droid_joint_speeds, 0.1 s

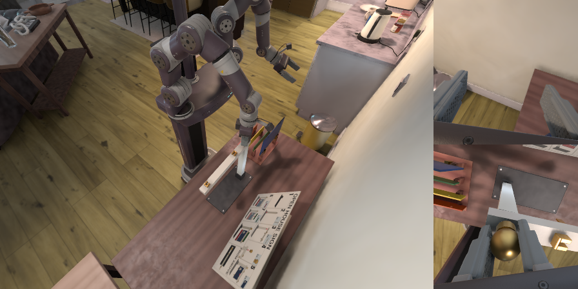R joints -13 -1 43 98 2 40 166, 381 -112 382, 0 2 -100, 42 -91 -2, 33. L joints 54 -16 55 129 142 50 2, 345 399 423, 81 30 -50, 29 -95 -10, 94. Torso joints 854. Base. Camera 630 -577 1071, -39 43 -81, 76 65 -2

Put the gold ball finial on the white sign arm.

[0.00, 0.00, 0.00, 0.00, 0.00, 0.00, 0.00, 0.41, 0.00, 0.00, 0.00, 0.00, 0.00, 0.00, 0.00, 0.00, 0.000, 0.000, 0.000, 0.00]
